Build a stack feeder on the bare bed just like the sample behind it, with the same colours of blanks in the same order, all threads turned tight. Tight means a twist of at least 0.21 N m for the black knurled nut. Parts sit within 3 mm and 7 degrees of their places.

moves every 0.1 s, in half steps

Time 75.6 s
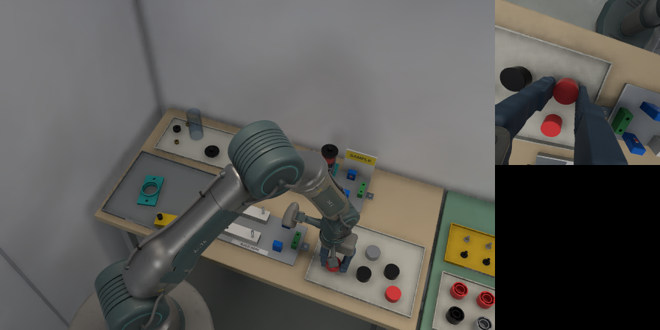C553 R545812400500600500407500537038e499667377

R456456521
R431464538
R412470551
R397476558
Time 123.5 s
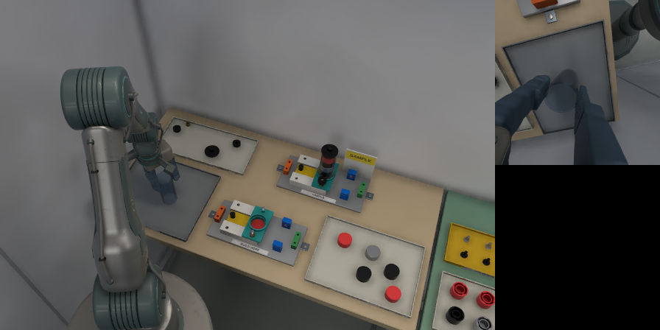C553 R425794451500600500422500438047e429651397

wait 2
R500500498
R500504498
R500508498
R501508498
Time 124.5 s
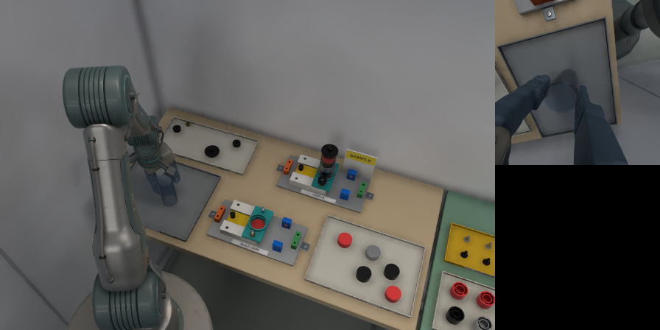C553 R425797451500600500422500438047e429653400

R501498498
hold
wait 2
R499496496
hold
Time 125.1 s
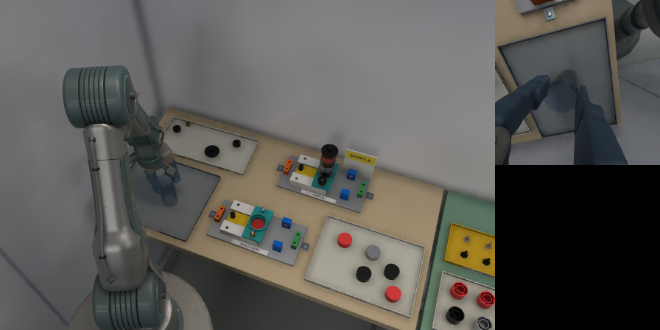C553 R425797451500600500422500438046e429653400

R500498498500500500514
R501498498
hold
R499494496
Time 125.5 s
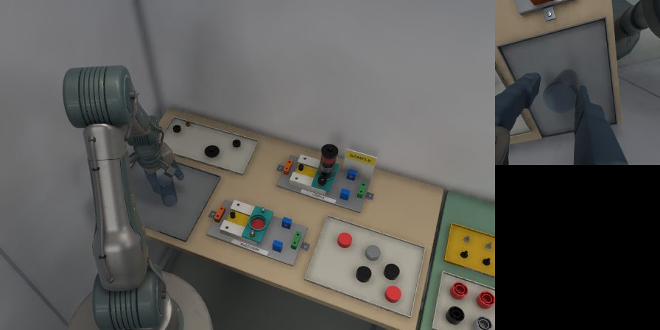C553 R425797451500600500422500438061e429653400

R499490496
R499474496
R500456498
R501442504502504501500
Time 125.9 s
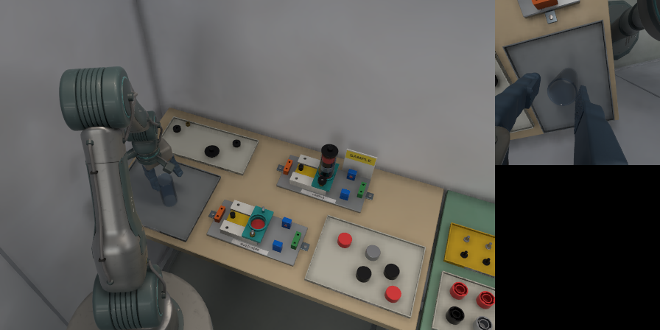C553 R425791451500600500422500438061e429650396

R503442514505508503500
R508450539507512502500
R512462567507516504473
R516476597510522508500
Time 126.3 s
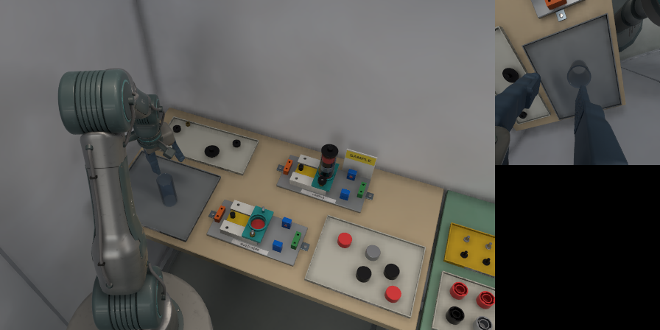C553 R427782461498600505416500446061e431648392

R518486615513526509500
R520494625515530511500
R521496629517534512500
R521502629518536514500
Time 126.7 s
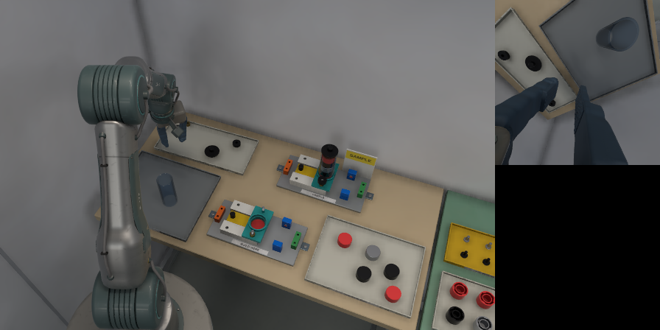C553 R430781483492599513407498462034e434655403

R521506629518534516500
R521512629517534518500
R521516629517534518500
R520526625517534518500
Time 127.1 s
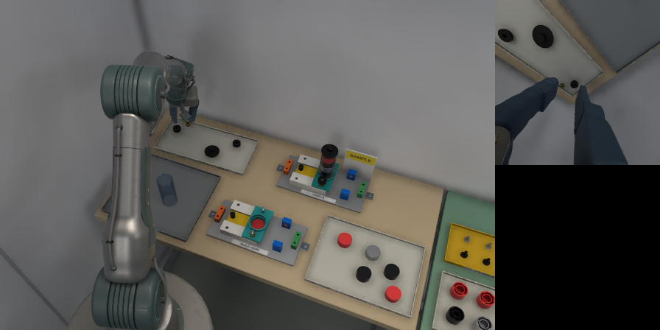C553 R435784513485595527402488488034e439666416

R517534619515532519500
R515548601513528518500
R514560581512524516500
R509572553512520514500
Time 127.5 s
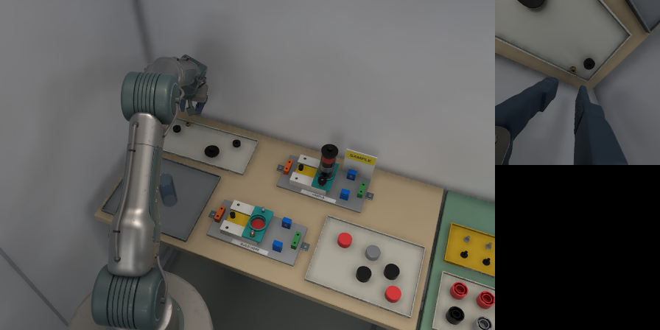C553 R438793531480591535403478503034e442682428

R506576532509518512500
R501568514508512508500
R501550504506508507500
R501526498
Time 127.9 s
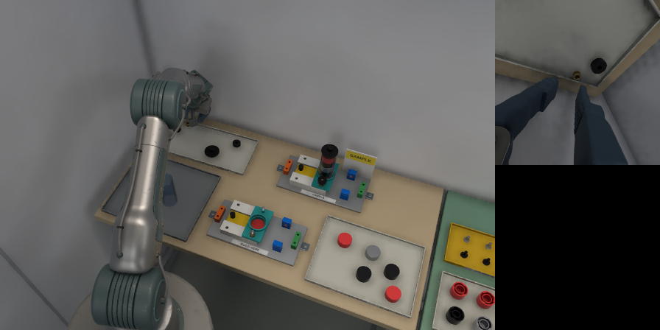C553 R439807536478588541405471511034e444692433

R501508496
hold
hold
hold
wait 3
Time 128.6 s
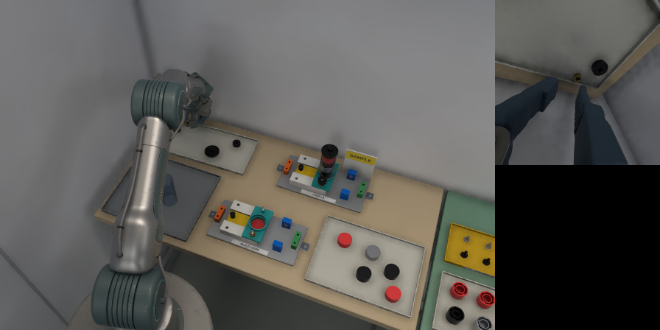C553 R439809536477588542405470511034e444692434

R500502500500500500466
R500504502
R500504502
hold
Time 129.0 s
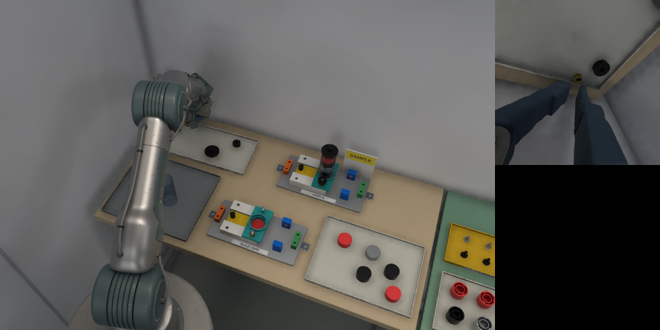C553 R439810536477588542405470511002e444694434

hold
hold
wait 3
R501498496
R501502496
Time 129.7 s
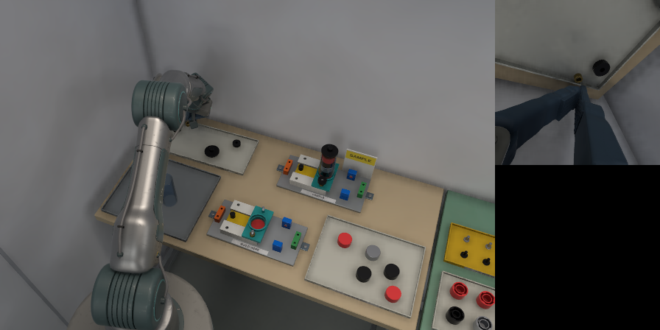C553 R439810536477588542405470511000e444694434

R501506498
R500508498
R500510498
R499510496
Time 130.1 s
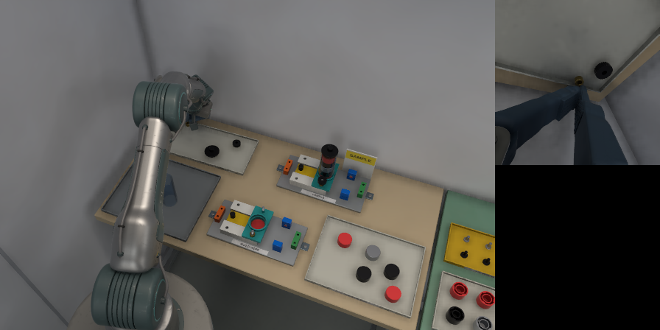C553 R439812536477588542405470511000e444695435

R501510496
R501508496
R501508498
R501508498
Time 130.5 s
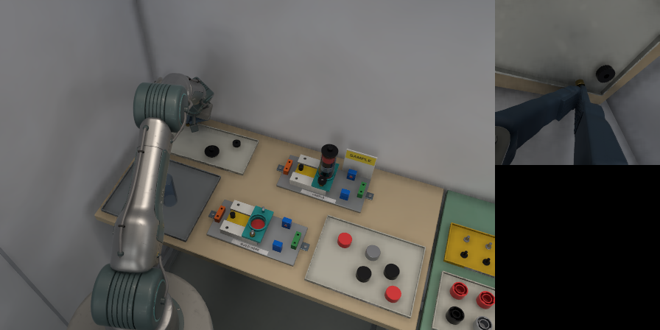C553 R439814536477588542405470511000e445697436

R501496498
hold
R500496498
hold
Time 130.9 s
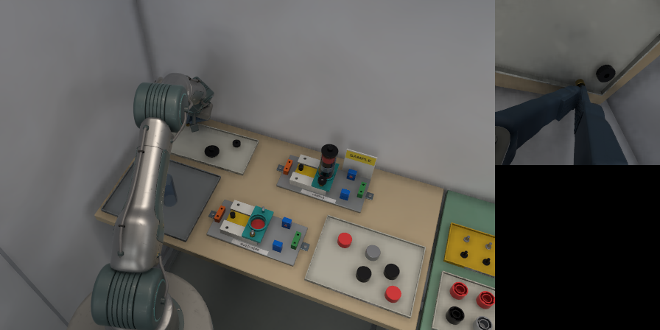C553 R439814536477588542405470511000e445697436

hold
hold
R502498493
R507498488
R513498485
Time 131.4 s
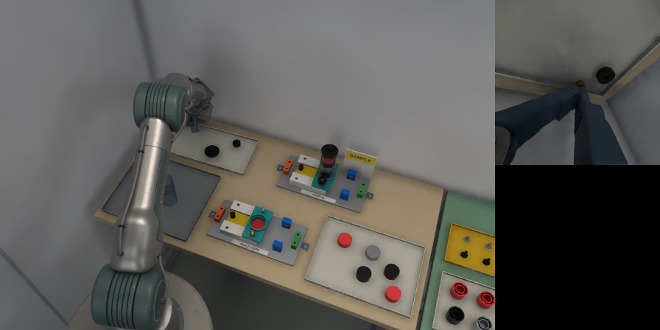C553 R439814535477588542405470511000e445696435

R514498482
R514498480
R514500480
R512498481
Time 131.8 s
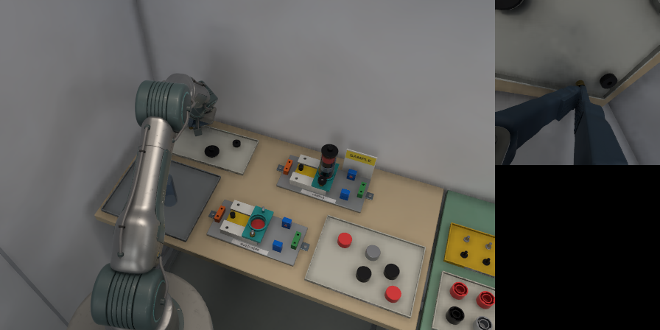C553 R442814532477588542405470511000e446694434

R512498481
R511500485
hold
hold
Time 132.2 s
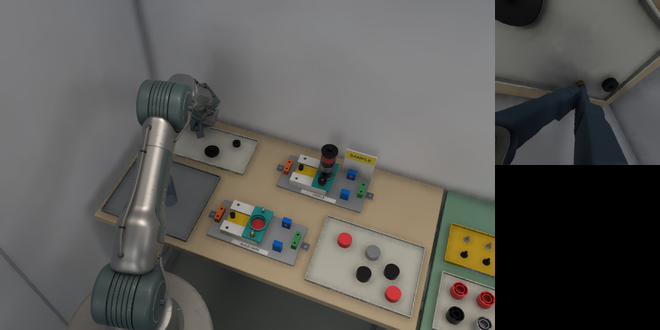C553 R444814530477588542405470511000e448693433

hold
R499484496
R499472496502496500500
R500468498509476496500
R500480498518454489500
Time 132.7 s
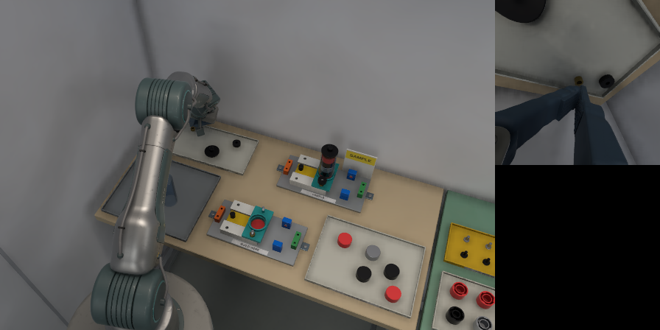C553 R443810530476587542404471505000e448690432

R498490499523440486500
R495492497524434482500
R497492497523432478500
R499492496523432476500
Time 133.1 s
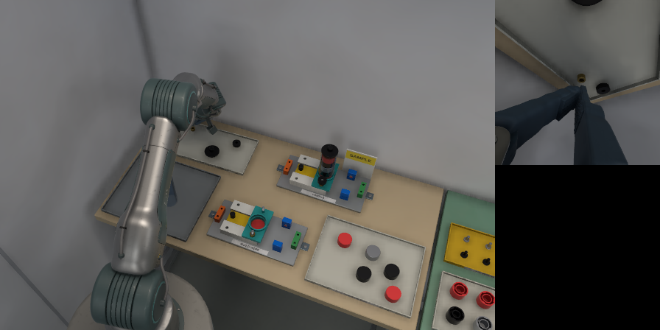C553 R443809530468584543410486459000e450691432

R501494496520434472500
R501494496519434469500
R501494494518436465500
R501494494516438463534
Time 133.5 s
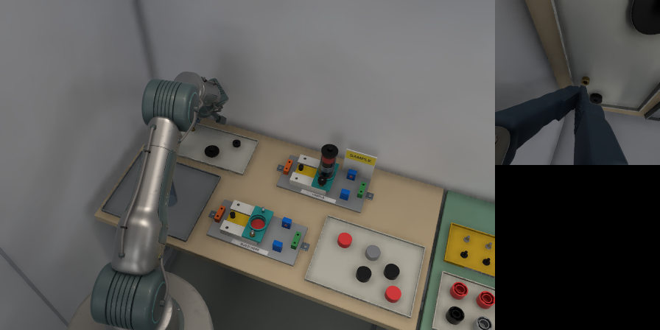C553 R443809529467586539437511423000e451692432

R503494495515440459500
R505496495514442457500
R505496495513444453500
R504496493512446450500
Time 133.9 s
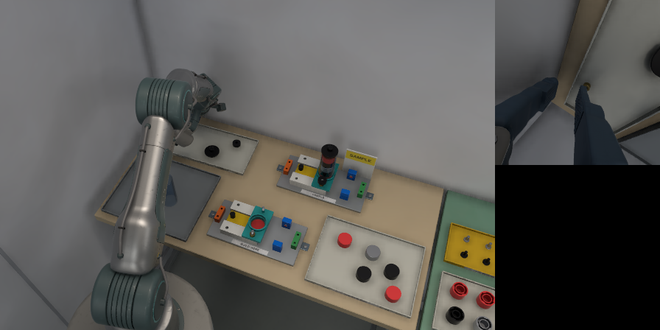C553 R444808529475590536474530408034e447690432

R505496495512448448500
R507496494509450446500
R509496496507456445500
R507496496507460445500
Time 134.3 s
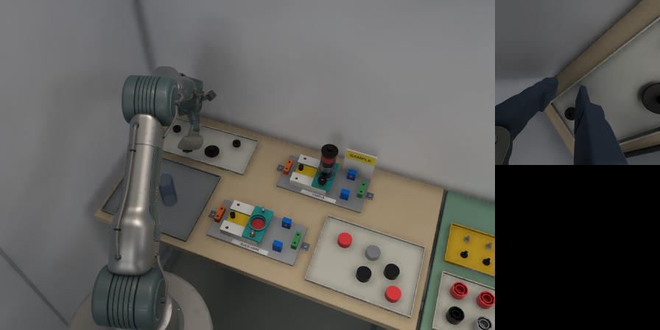C553 R445808529496592538522538410034e440687431

R507496494507464447500
R507494496506470451500
R507494496506474451500
R508494498506476449500
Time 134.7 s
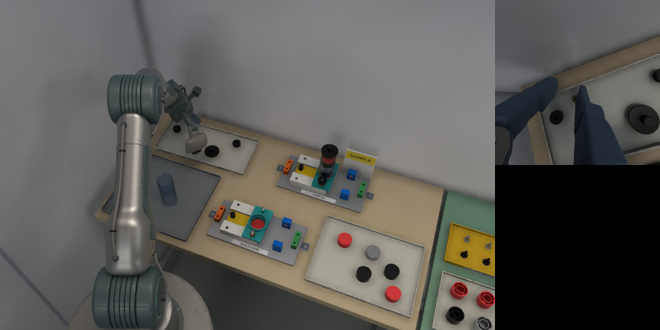C553 R446808528518588543555528421034e433685430

R506494499506476449500
R508494498505476445500
R510494500505474437500
R506496501506478439500
